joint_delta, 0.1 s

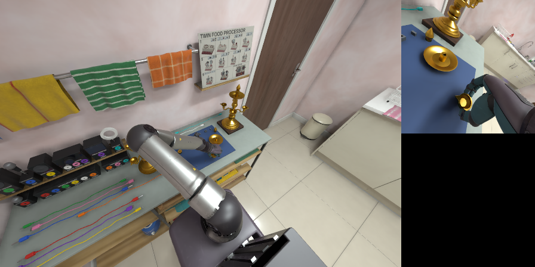R joints -23 69 -50 112 32 14 64, 413 -239 861, -1 -3 -100, -11 -99 3, 36, tips 15 21 124, 24 72 126, 7 71 125, -10 41 57, -21 40 52. Torso joints 769. Base. Camera 11 113 1654, 58 -35 -74, -52 -86 0

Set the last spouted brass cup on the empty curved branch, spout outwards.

R487472477512488519492485t501513497i499494498m500493498r499501498l500501499 B500500500
